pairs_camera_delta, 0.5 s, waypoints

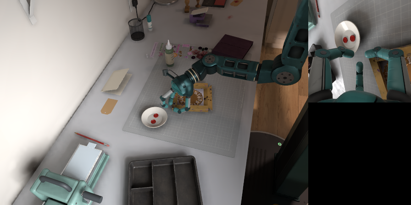R 65 22 1041, -42 76 49, 79 4 61, 30, tips 0 -24 136, 20 11 136, -20 12 136. Camera 1596, -11 -65 -75

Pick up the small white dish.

position x=-21 y=+32 z=+18 rotation rx=-0.1 ry=-0.2 rz=-0.1 grip=+1 index index_x=+0 index_y=+1 index_z=+0 middle middle_x=+0 middle_y=+0 middle_z=+0
